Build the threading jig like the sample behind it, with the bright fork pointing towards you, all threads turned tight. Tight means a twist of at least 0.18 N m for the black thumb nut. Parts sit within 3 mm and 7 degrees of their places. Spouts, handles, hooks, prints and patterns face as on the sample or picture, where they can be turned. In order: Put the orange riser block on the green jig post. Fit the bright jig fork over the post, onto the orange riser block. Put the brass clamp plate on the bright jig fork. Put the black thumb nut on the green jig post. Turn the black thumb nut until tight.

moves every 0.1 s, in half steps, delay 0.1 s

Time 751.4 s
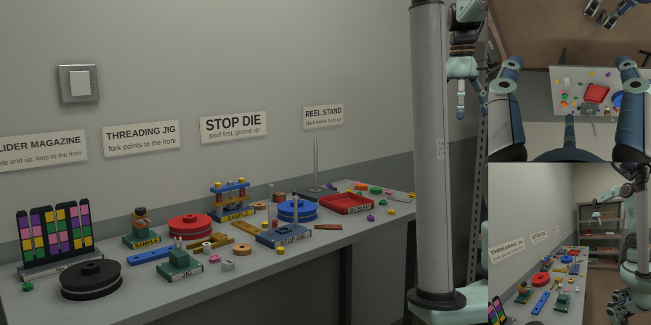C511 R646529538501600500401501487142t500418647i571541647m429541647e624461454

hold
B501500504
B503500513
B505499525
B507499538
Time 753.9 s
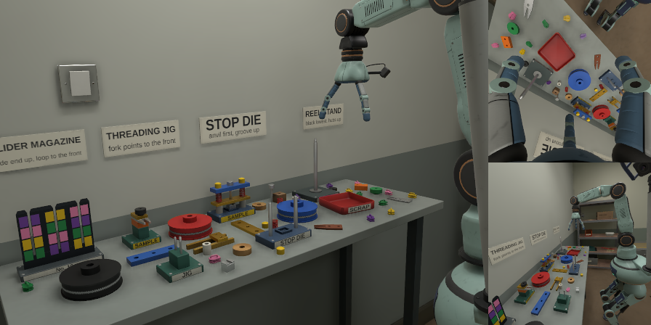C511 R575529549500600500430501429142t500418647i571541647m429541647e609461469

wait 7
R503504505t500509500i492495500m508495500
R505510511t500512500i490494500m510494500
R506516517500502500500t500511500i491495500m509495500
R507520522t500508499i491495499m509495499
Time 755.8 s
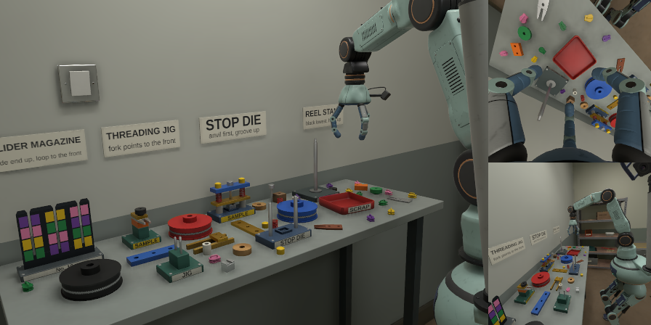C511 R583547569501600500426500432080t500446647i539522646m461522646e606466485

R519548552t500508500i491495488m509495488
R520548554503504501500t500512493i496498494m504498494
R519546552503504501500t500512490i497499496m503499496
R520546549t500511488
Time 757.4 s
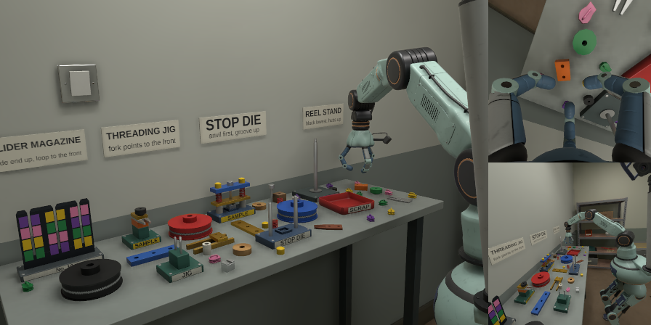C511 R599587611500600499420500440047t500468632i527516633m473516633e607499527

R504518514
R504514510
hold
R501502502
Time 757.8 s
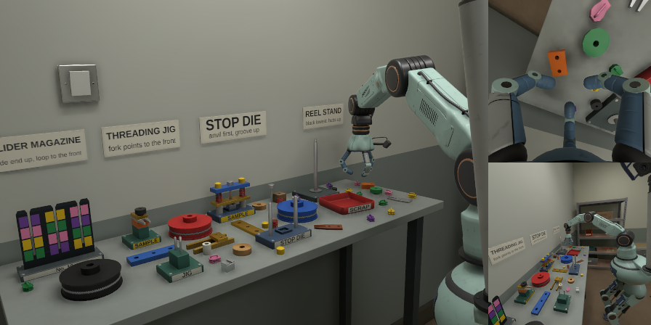C511 R600590613500600499420500440047t500468632i527516633m473516633e608504530

hold
hold
R502492499500506500500
R503486501500514500500
R508486502500530500500
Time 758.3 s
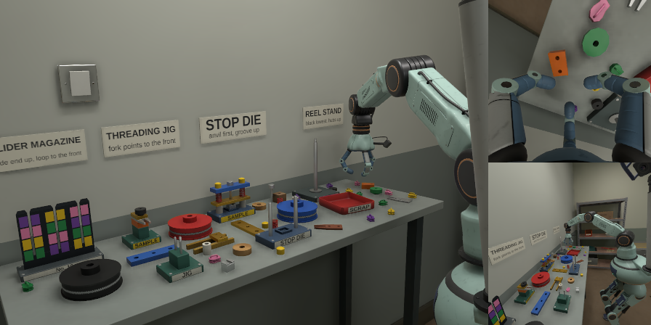C511 R601590614500600500419500441047t500468632i527516633m473516633e608503530

R514488503500546500500
R518492503500562500500
R521496503500572500500
R524502504500574500500
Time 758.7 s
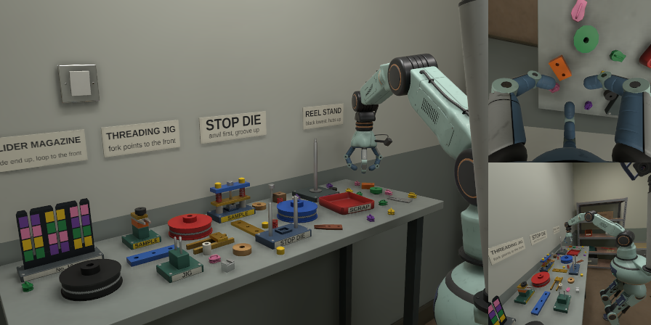C511 R604587614500600500402500478047t500468632i527516633m473516633e610503530

R521508503500572500500
R518518503499562498500
R514526503499550498500
R508528502500530500500
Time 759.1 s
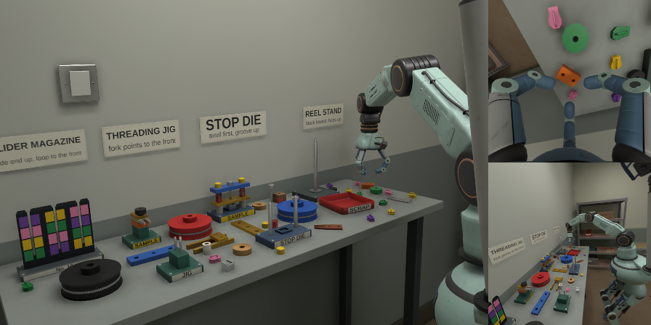C511 R608590615500600500404500528047t500468632i527516633m473516633e612503531

R504522500500512500500
R502512499
hold
hold
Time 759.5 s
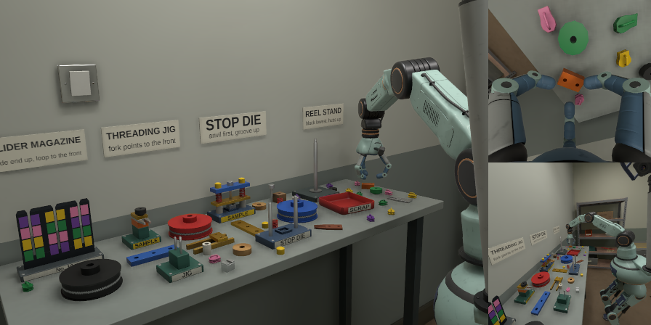C511 R609594615500600500407500537047t500468632i527516633m473516633e612505532

hold
R498506501
R498514501
R500522500
R500526500
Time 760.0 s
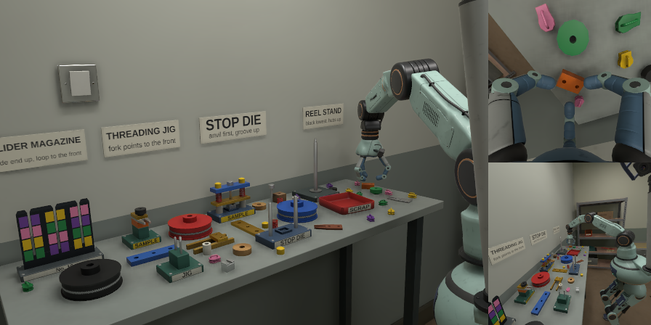C511 R609596615500600500407500537047t500468632i527516633m473516633e612506532

R500526500
R500524500
R500518500
R500512500
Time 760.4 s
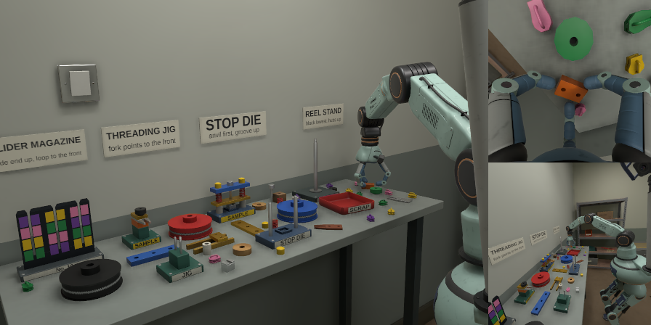C511 R609601615500600499407501537047t500468632i527516633m473516633e612508534

R501506502
hold
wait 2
Rt500504500i496498500m504498500
hold
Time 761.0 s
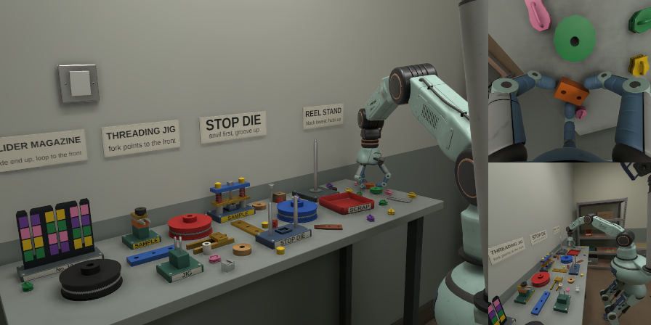C511 R609602615500600500407500537047t500468632i527516633m473516633e612509534

Ri496498500m504498500
Rt500506500i496498500m504498500
Ri496498500m504498500
Ri496497500m504498500
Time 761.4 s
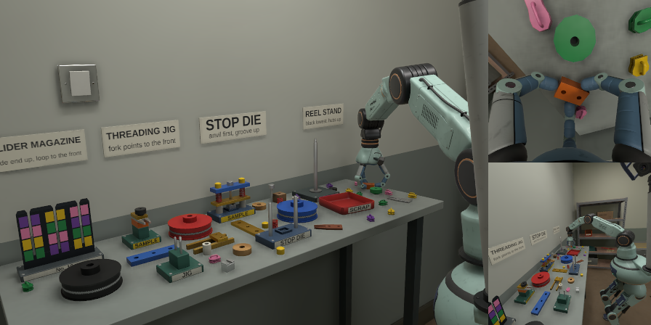C511 R609602615500600500407500537037t500473632i523513633m477513633e612509534

Rt500498500i499500500m501500500
Rt500501498i496498497m504497497
Rt500505497i492495495m508495495
Rt500507496i489494493m511494493
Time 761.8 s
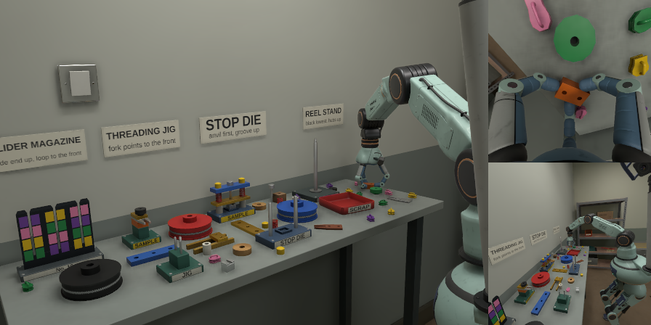C511 R609602615500600500407500537033t500475632i521512632m479512632e612509534

hold
hold
R500490500t500505498
R499476498i489497494
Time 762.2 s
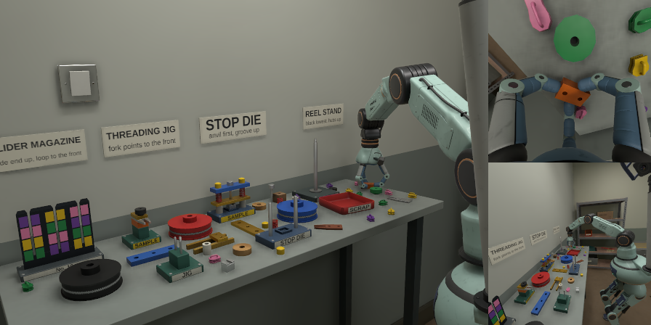C511 R609602615500600500407500537031t500477631i521510632m479511632e612509534

R498454497m512495494
R495434492500502500500
R484418482
R471412469500504500500
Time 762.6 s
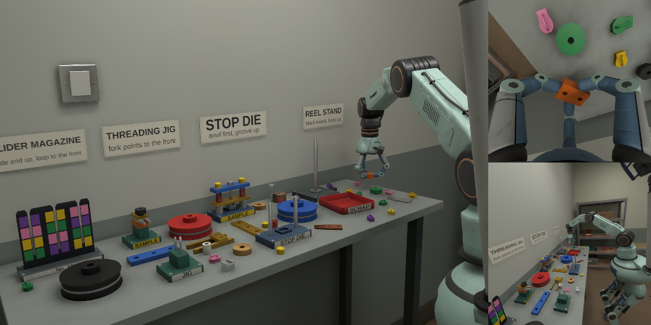C511 R608591614500600500407500538031t500477631i521510632m479511632e612504531

R457420454500506500500
R444432441498506501500
R434450430498506501500
R431466425500508500500
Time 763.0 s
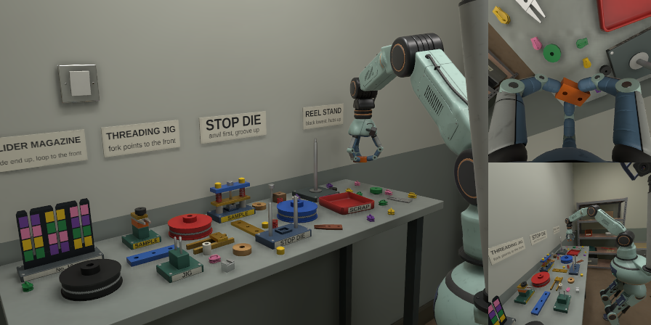C511 R597574603500600500409500542031t500477631i521510632m479511632e608490521

R429478422500510500500
R426486421498510501500i488498494m513495492
R426494421498508501500
R426498421498508501500
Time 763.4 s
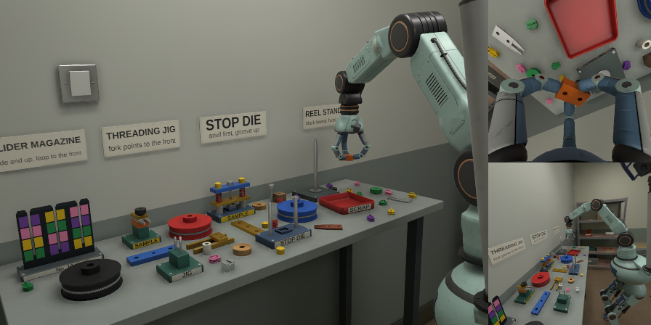C511 R583570588500600501412500547031t500477631i521511632m479511632e602479507

R426500421498508501500
R426500421498508501500
R426500421498508501500
R426500421498510501500
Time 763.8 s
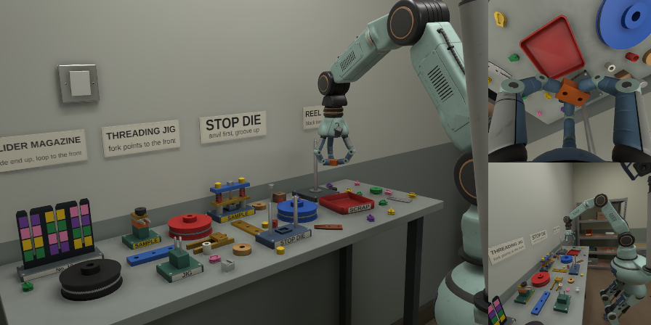C511 R566570570500600501415499553031t500478631i520511632m479511632e598473496

R426498421498510501500
R428498420498508501500
R426500421498508501500
R426502421498508501500
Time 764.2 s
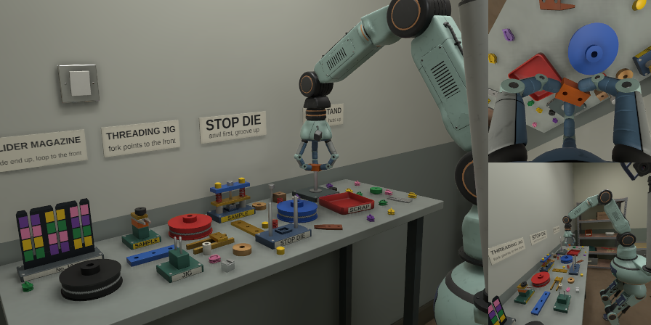C511 R548570550500600501419499559031t500478631i520511632m479511632e595470487

R426500421500508500500
R429498422500508500500
R426500421499510503500t500503499i488499494
R426500421499510503500
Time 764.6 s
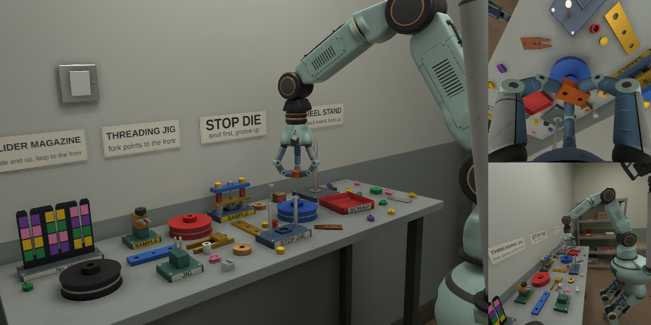C511 R531570533500600501424499564031t500478631i520511632m479511632e591469481

R426500421498508501500m514496492
R426500421498508501500
R425500420498508501500
R425500420498508501500m513496492
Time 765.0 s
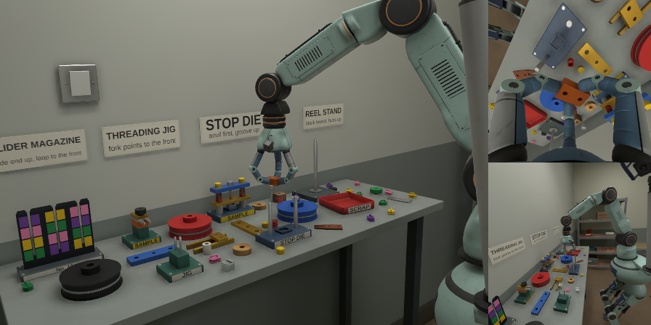C511 R515570515499600501428499570031t500478631i520511632m479512632e585470477

R426500421498508501500
R426500421499508503500i487499494m514496492
R425500420501510502500
R426500421500510500500
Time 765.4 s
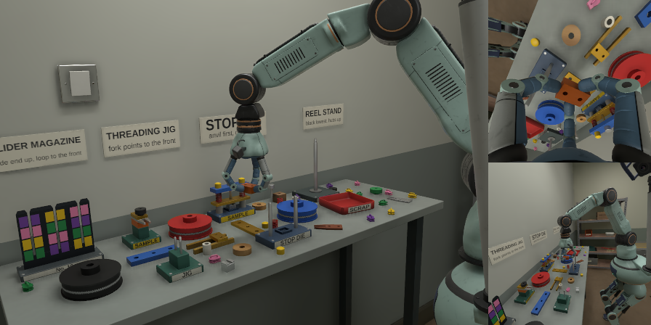C511 R498570498499600502433498574031t500478631i520511632m478512632e577473473

R426502421498508501500
R426502421498508501500
R426504421499508503500
R427508423501508502500t500502499
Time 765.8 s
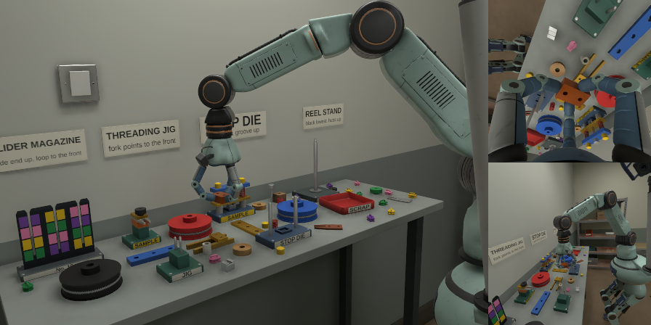C511 R483570482499600502438498578031t500478631i520511632m478512632e565480468

R432512427500508500500
R438514433498508501500
R447520443499506503500
R458526456499504503500
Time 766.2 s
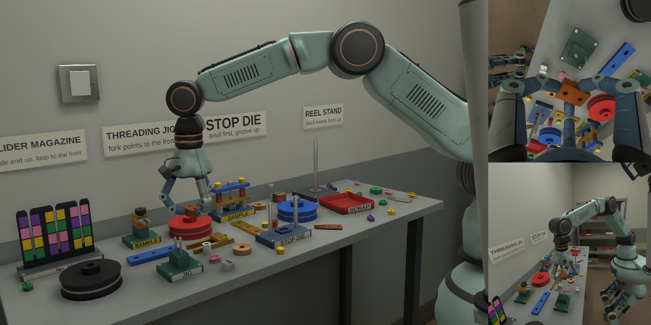C511 R467573465499600502443498582031t500478631i520511632m478512632e553490461

R473528472
R490522488
R499512498500500500500
R500504500
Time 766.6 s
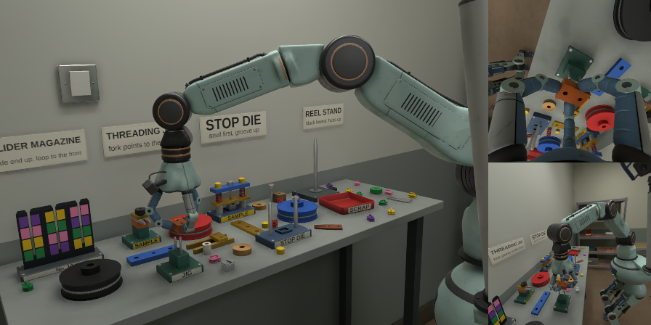C511 R462578460499600502444498583031t500478631i520511632m478512632e548496458

hold
Rt500502500
Rm515497491
R497502502
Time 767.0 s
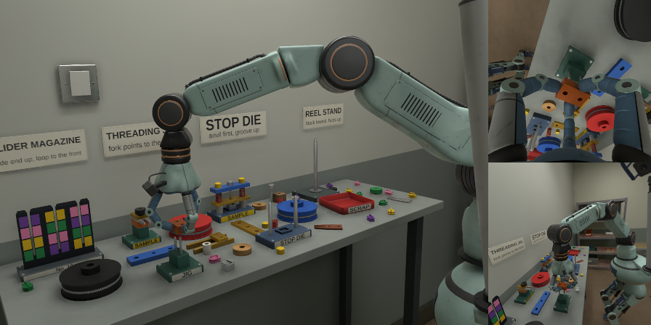C511 R462578460499600502444498583031t500477632i520511632m478512632e547496458

R495508503500498500500t500502499
R492512503502496499500
R492512503
R496510500500498500500
